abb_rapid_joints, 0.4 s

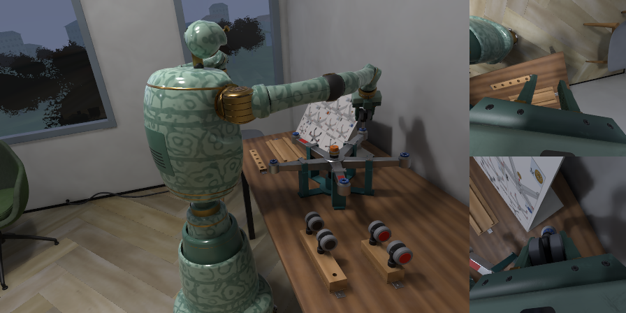R joints 100 26 -100 41 132 -79 170, 703 -257 239, 24 24 -94, 71 -71 0, 47. L joints 90 76 -71 103 134 -125 16, 444 436 302, 1 0 -100, 82 57 1, 42. Torso joints 301. Base. Camera -489 -1058 737, 49 77 -41, 81 -58 -13
T_ROB_R: MoveAbsJ [99.7,26.0,-100.3,41.0,131.5,-79.3,169.5], vmax, fine, tool0;
T_ROB_R: g_MoveTo 46.5;
T_ROB_L: MoveAbsJ [90.2,76.1,-70.7,103.3,134.5,-125.5,16.1], vmax, fine, tool0;
T_ROB_L: g_MoveTo 41.7;
Set_torso [301.1];
Set_base [0.0,0.0,0.0];

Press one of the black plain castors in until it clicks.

T_ROB_R: MoveAbsJ [98.5,25.8,-100.1,40.5,130.9,-78.2,168.6], vmax, fine, tool0;
T_ROB_R: g_MoveTo 36.5;
